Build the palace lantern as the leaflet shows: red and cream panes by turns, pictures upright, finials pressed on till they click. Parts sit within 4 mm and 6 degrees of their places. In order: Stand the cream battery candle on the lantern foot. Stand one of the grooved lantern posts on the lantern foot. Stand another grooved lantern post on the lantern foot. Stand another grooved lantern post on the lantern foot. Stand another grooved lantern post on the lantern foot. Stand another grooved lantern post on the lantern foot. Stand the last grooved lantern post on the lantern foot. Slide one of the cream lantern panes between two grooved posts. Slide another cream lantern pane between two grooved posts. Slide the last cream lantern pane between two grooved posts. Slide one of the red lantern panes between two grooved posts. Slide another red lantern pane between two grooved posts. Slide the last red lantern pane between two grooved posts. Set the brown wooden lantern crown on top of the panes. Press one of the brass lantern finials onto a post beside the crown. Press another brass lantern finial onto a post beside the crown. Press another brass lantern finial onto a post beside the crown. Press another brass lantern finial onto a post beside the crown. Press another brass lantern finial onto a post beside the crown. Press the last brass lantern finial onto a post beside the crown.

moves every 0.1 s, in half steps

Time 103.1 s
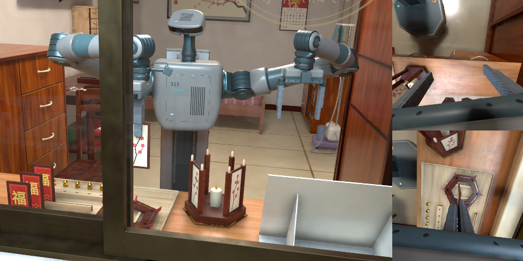C517 R462595547499600500485500401003e390537595 L593589594500600500600500505128e649544654

R656436578e605446483
R658442579e611450485
R660452580e618454486
R661466581e624462488
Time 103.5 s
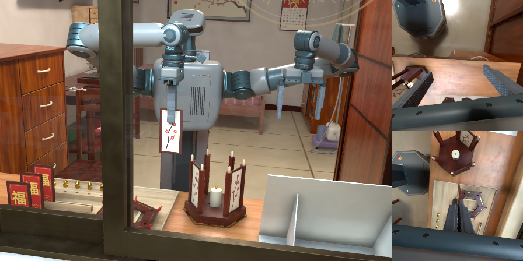C517 R486586558499600500485500401003e406528592 L593589594500600500600500505128e649543654

R661480581e629468492
R663490583e634474494
R658496582e633480499
R642506573e624488501
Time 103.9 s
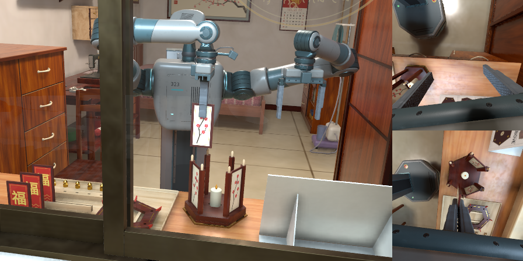C517 R511585570499600500485500401003e427523592 L593589594500600500600500505128e648543654

R620516563
R582530545
R548538527
R521538512500500497500
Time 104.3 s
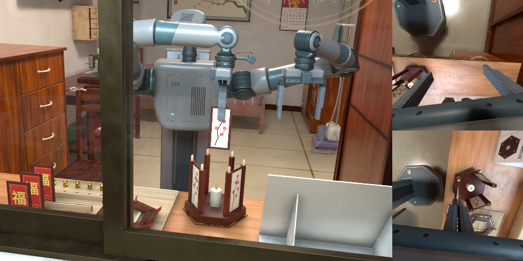C517 R524589577499600500485500401003e440523592 L593589594500600500600500505128e648543654

R506530508
R502520504
R499514504
hold
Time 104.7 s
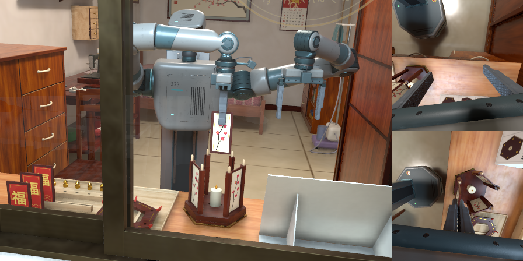C517 R525593578500600500485500401003e441525591 L593589594500600500600500505128e648543654

hold
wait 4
R496498502
hold
hold
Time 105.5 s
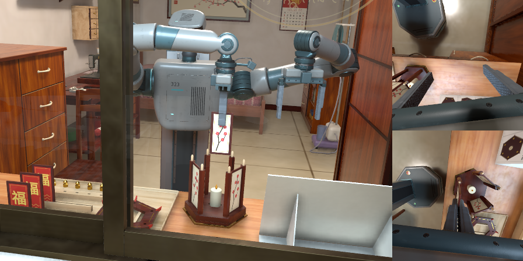C517 R525593577500600500485500401003e440525590 L593589594500600500600500505128e648543654

R496502502
R497506500
R497510500
R497512500
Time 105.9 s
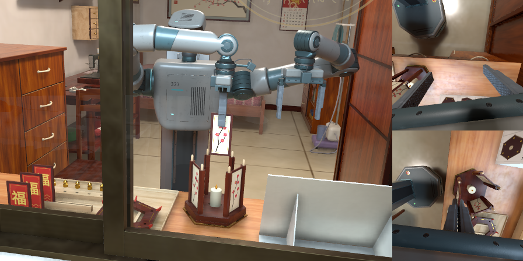C517 R525594577500600500485500401003e440526590 L593589594500600500600500505128e648543654

hold
hold
hold
hold
R497512503
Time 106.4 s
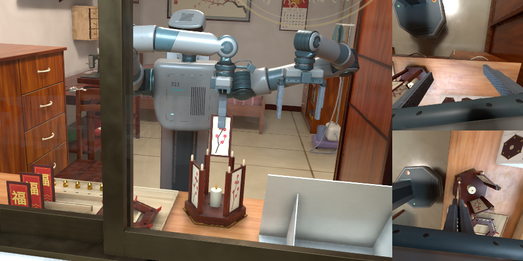C517 R525595577500600500485500401003e440526590 L593589594500600500600500505128e648543654

R497526503
R497556503
R497580503
R499600502
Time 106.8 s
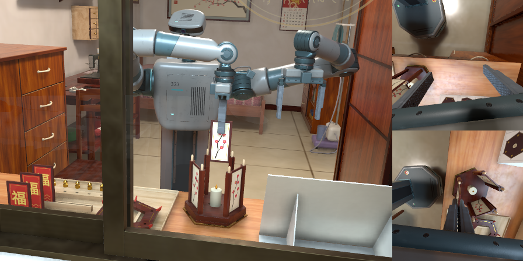C517 R525602577500600500485500401003e440529588 L593589594500600500600500505128e648543654

R497610503
R497616503e508558475
R497614503e511556478
R497600503
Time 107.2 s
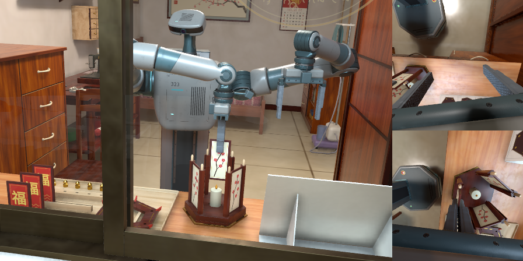C517 R525619577500600500485500401003e441538584 L593589594500600500600500505128e648543654

R497580503
R499558502
R499540502
R499524502
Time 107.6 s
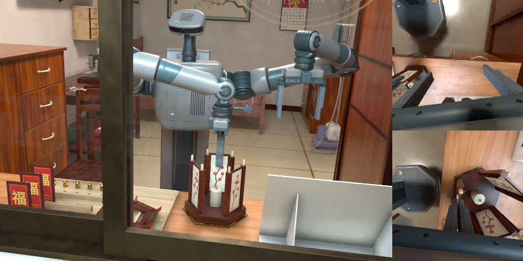C517 R525630577500600500485500401003e442543582 L593589594500600500600500505128e648543654

hold
hold
hold
R496500502500500500529
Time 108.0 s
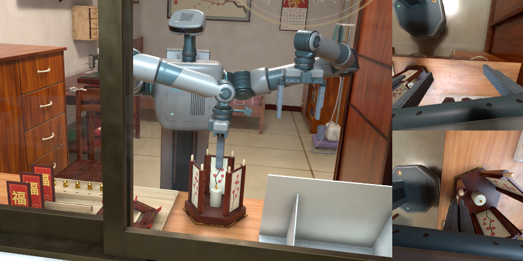C517 R525632577500600500485500401003e442544582 L593589594500600500600500505128e648543654

R496496502
R497484503
R497466503
R499436502
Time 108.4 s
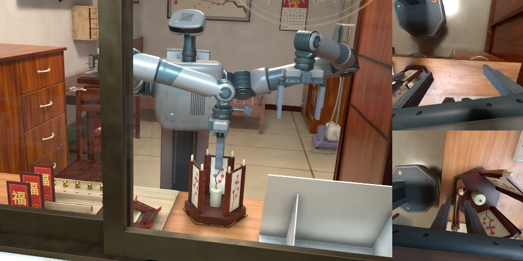C517 R525631577500600500485500401032e442543582 L593589594500600500600500505128e648543654

R496408502
R490396500
R482398500
R467424499
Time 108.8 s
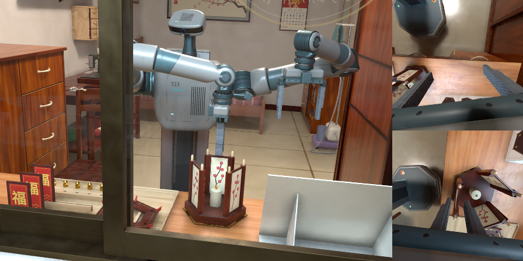C517 R524617577500600500485500401032e440537585 L593589594500600500600500505128e648543654

R453450497
R424476492
R394488487e402496505
R362496482e372500511
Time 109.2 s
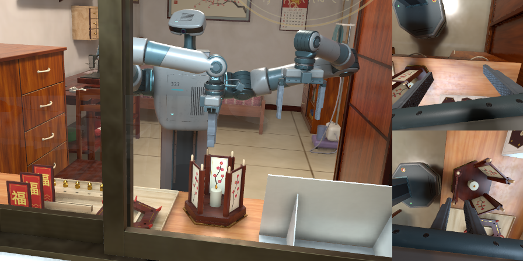C517 R515611576500600500485500401032e430534586 L593589594500600500600500505128e648543654

R338500480e351506517
R326504478e342514525
R323508478e340522531
R322512477e343528539
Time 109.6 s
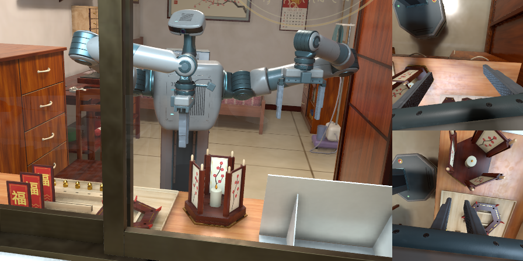C517 R490611572500600500485500401032e406535589 L593589594500600500600500505128e648544654

R320514479e347532547
R320516479e350536555
R320518479e355542562
R320518479e363542568
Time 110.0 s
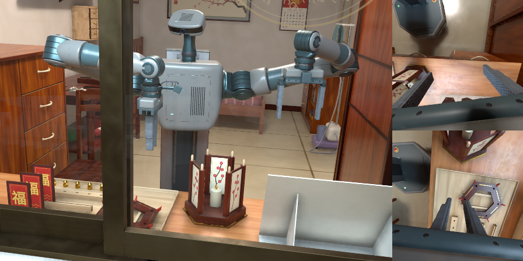C517 R463614568500600500485500401032e383540597 L593589594500600500600500505128e649544654

R320518479e372544573
R320518479e381544578
R320518479e390548580
R320518479e398548582
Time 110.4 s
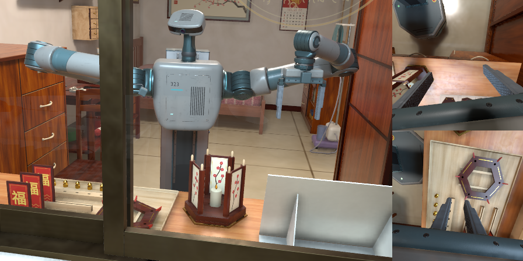C517 R436617564501600500485500401032e363546609 L593589594500600500600500505128e649544654

R320518479e410544581
R322518477e421540580
R322518477
R323516478
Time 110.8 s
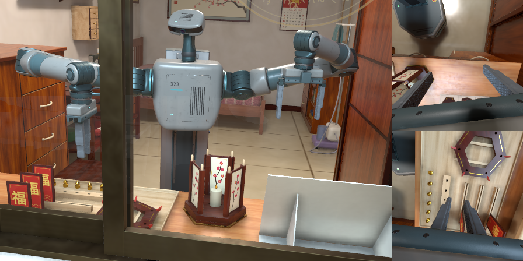C517 R409620560501600500485500401032e349553622 L593589594500600500600500505128e649544654

R328518479
R348528483
R377544486
R417566491e482528522
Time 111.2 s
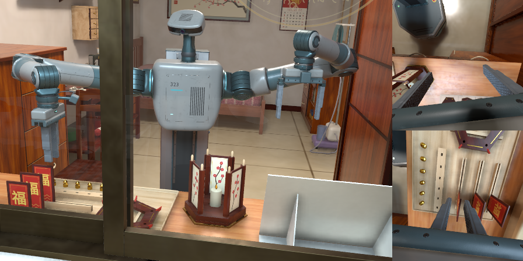C517 R384624557501600500485500401032e342560631 L593589594500600500600500505128e648544654

R453584495
R478582498
R492566501
R497540500
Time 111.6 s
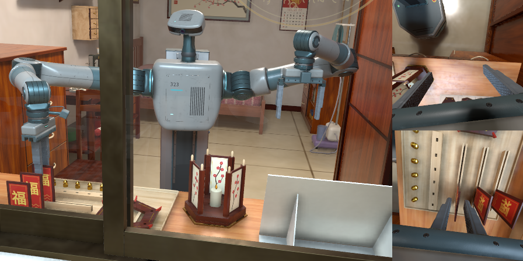C517 R378636556500600500485500401032e340564632 L593589594500600500600500505128e648544654

hold
R500506503
hold
hold
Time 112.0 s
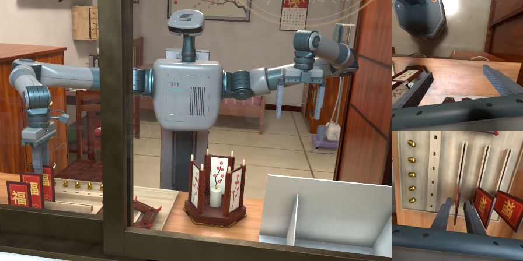C517 R378639556500600500485500401032e340565632 L593589594500600500600500505128e648544654

hold
hold
hold
R502498501
R504498501
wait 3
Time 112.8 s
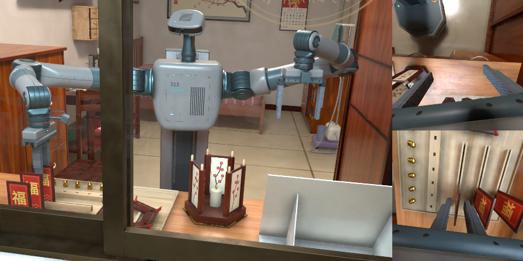C517 R379639556500600500485500401032e340565632 L593589594500600500600500505128e648544654

hold
R500498503500500500468
hold
hold
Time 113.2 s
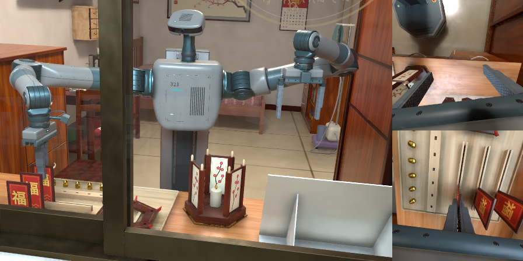C517 R379639556500600500485500401003e340565632 L593589594500600500600500505128e648544654

hold
R500494500
R500484500
R500468500
R502436501
R506408502
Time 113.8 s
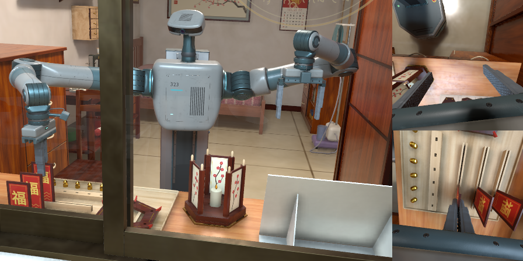C517 R379635556500600501485501401003e341564632 L593589594500600500600500505128e648544654

R525396505e509460495
R548398508498498499500
R588412513500488500500
R624428517500476500500
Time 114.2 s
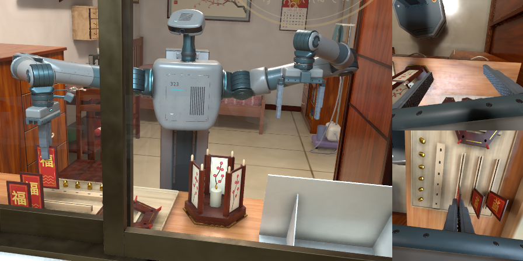C517 R384620557500600499486500401003e342558631 L593589594500600500600500505128e649543654

R651438518502466501500e551454438
R664444521500460500500e562448432
R668446522501458498500e571446427
R671446522501456498500e578446424
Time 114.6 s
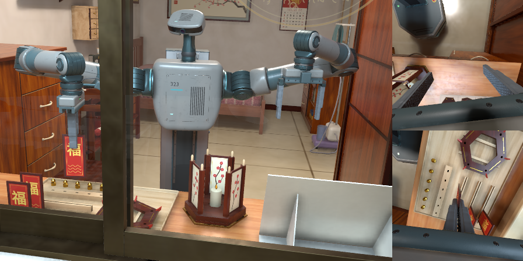C517 R408611559499600499505499400003e350550622 L593589594500600500600500505128e648544654

R670446524501456498500e588448422
R671446522501456498500e596448421
R671448522501456498500e604446425
R670448521498458499500
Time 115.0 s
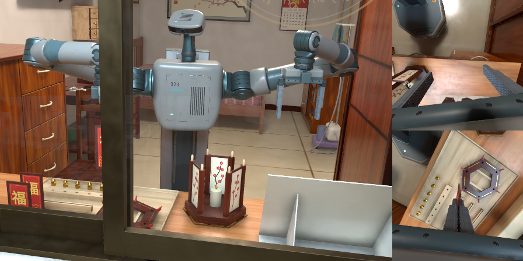C517 R434603562500600500528500404003e364542610 L593589594500600500600500505128e648544654

R670448521498458499500
R670448524500458497500
R668448522501456498500e633458436
R670448524501456498500e641458443
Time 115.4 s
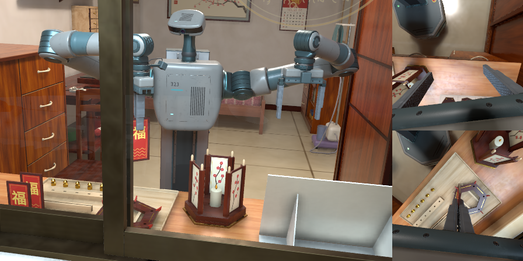C517 R460595565500600500549500413003e382534600 L593589594500600500600500505128e648544654

R670446521500456500500e647458451
R670448524498458499500e649464457
R668452522498458499500e651470464
R661462522500460497500e649478470
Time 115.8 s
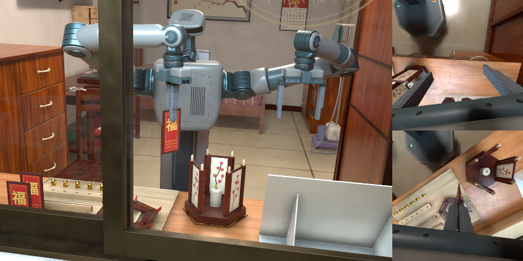C517 R486588568499600500567500426003e405528593 L593589594500600500600500505128e648543654

R640482519500466497500
R612506515500476497500
R574526512
R539538506
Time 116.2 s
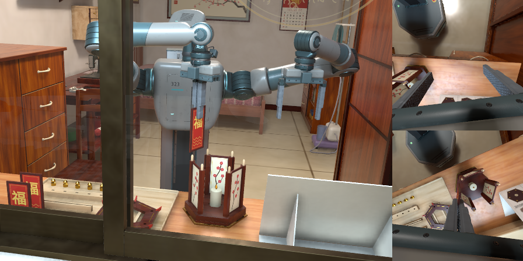C517 R506587570500600500578500437003e423527590 L593589594500600500600500505128e648543654

R515536504
R505528504
R500518503500500500500
R499512502
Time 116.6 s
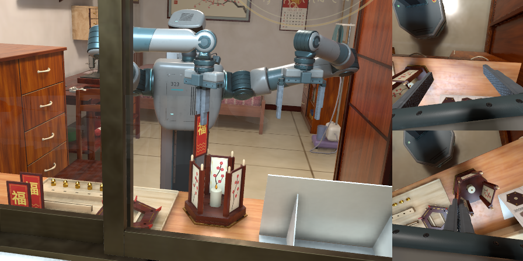C517 R508592571501600500578500438003e424529588 L593589594500600500600500505128e648543654

R499508502
hold
hold
R496506502
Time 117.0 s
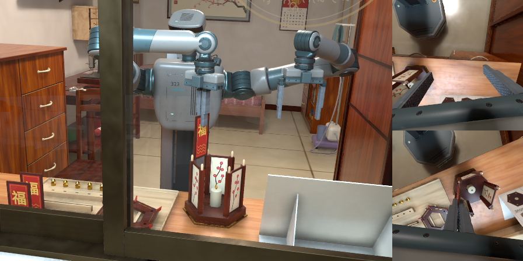C517 R508593571500600500578500438003e424530588 L593589594500600500600500505128e648543654

R494510501
R494516501
R494522501
hold
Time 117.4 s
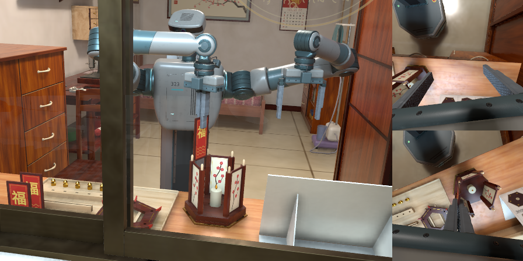C517 R508595570500600500578500438003e424531587 L593589594500600500600500505128e648543654

hold
hold
hold
hold
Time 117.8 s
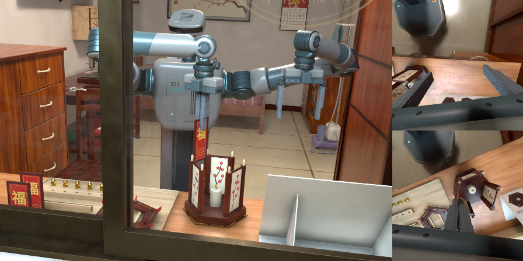C517 R507596570500600500578500438003e424532587 L593589594500600500600500505128e648543654

hold
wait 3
R495498503
hold
hold
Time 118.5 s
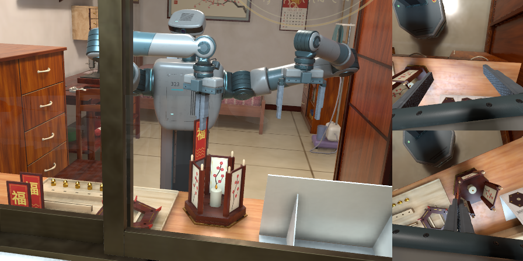C517 R507596570500600500578500438003e423532587 L593589594500600500600500505128e648543654

hold
hold
R497512503
R497528503
R497556503
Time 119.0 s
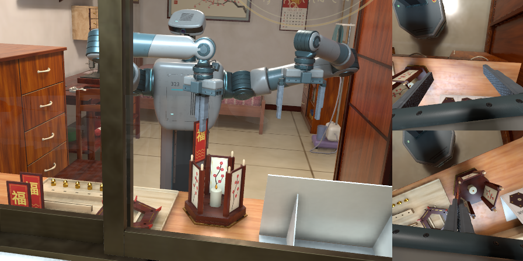C517 R507598571500600500578500438003e423532587 L593589594500600500600500505128e648543654

R499580502e503538484
R499600502
R499610502
R497616503
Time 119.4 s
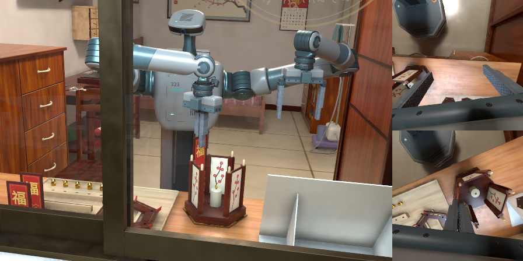C517 R507613570500600500578500438003e423539584 L593589594500600500600500505128e648544654

R497614503
R497600503
R497580503
R497558503
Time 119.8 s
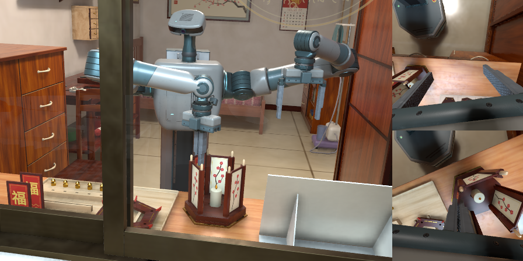C517 R507628570500600500578500438003e423548581 L593589594500600500600500505128e648544654

R497540503
R497524503
hold
hold
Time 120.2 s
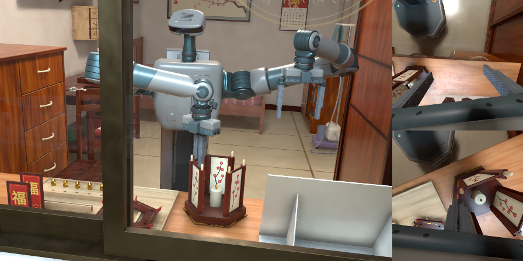C517 R507630571501600500578499438003e423550581 L593589594500600500600500505128e648543654

R497516500
hold
hold
R496508502500500500529
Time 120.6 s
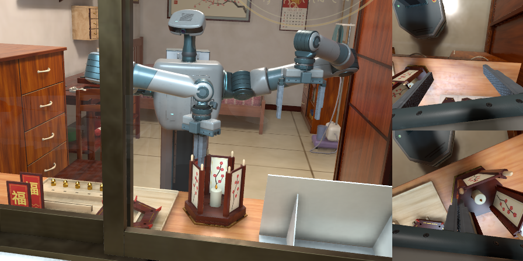C517 R507630571500600500578500438003e423550581 L593589594500600500600500505128e648544654

R496500502
R496494502
R499472502e502482504
R499438504e502462510
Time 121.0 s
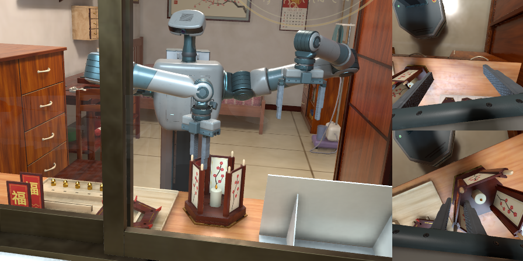C517 R507630570500600500578500438032e423550581 L593589594500600500600500505128e648544654

R497408503e500448516
R486392499e489444520
R468396494e475448521
R435426488500506500500
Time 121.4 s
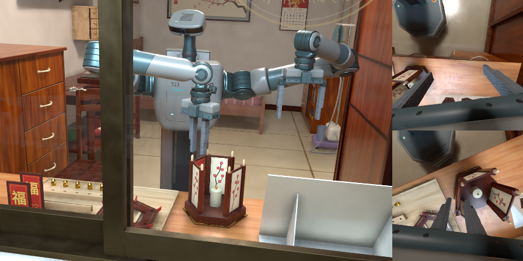C517 R505615570500600500578500438032e422542583 L593589594500600500600500505128e648544654

R404456481500514500500
R370484473500526500500
R343498467502534501500
R329508462502540501500e362516539
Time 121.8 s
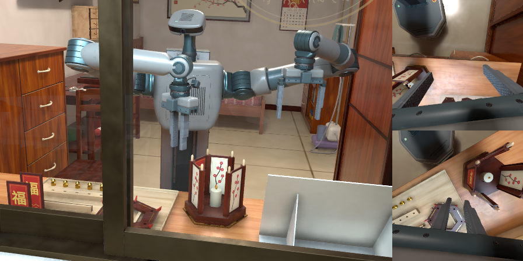C517 R486611565500600500570500428032e406540587 L593589594500600500600500505128e648543654

R322512461500544500500e360518547
R319516462500544500500e362522554
R319518462500544500500e368526559
R317518460500544500500
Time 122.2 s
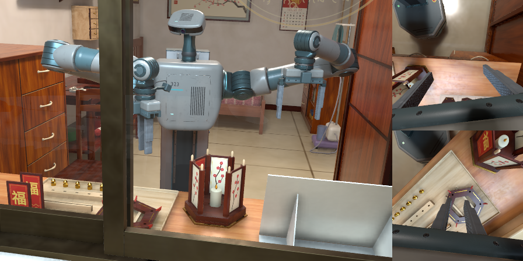C517 R459614559501600500551500414032e384543595 L593589594500600500600500505128e649544654

R317518460500544503500
R317518460500546503500
R317518460500544503500e405534564
R320518460500544500500e416528563
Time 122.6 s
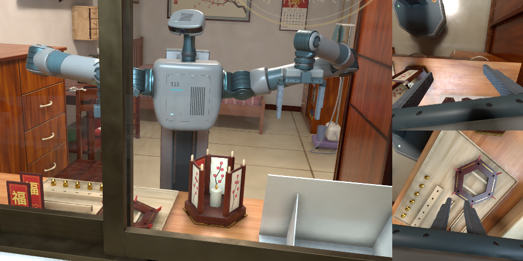C517 R431617552501600500530500405032e367548605 L593589594500600500600500505128e649544654

R319518462500544500500
R320518460499544502500
R317518460499544502500
R320518460499544502500
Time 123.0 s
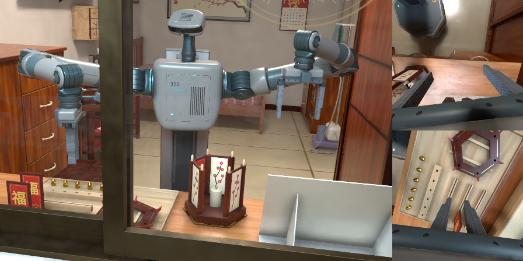C517 R404620546501600500507500400032e355553615 L593589594500600500600500505128e649544654

R323520460499544502500e464526535
R343528467500536503500e475522524
R370542473500528503500
R410566483
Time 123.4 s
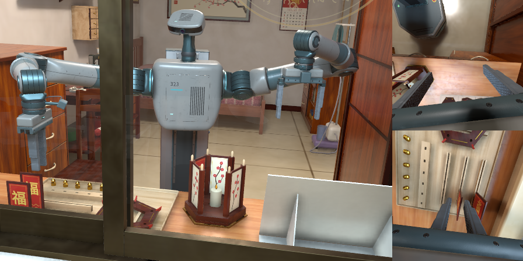C517 R381625540501600501488501401032e350557620 L593589594500600500600500505128e649544654

R446586489
R475584495
R490568500
R497542500
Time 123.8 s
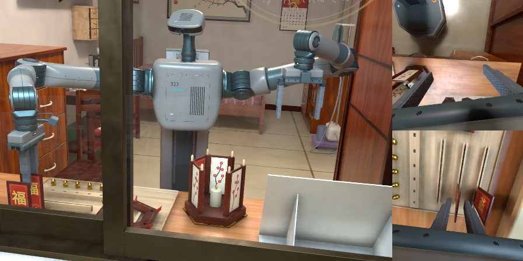C517 R376637539500600501486501401032e349562620 L593589594500600500600500505128e649544654

hold
hold
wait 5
R503496503
hold
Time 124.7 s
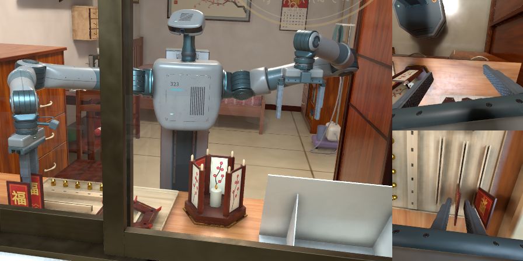C517 R376639539500600500486500401032e349564620 L593589594500600500600500505128e649543654

hold
hold
R502498501
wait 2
R500498503500500500468
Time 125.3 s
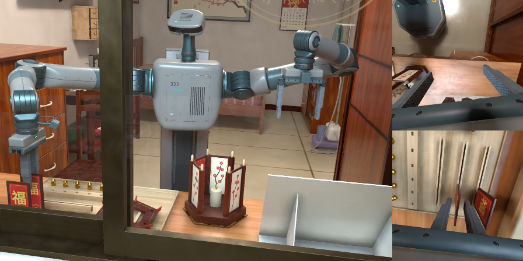C517 R376639539500600500486500401032e349563620 L593589594500600500600500505128e649543654

hold
hold
hold
R500492503
R500478503
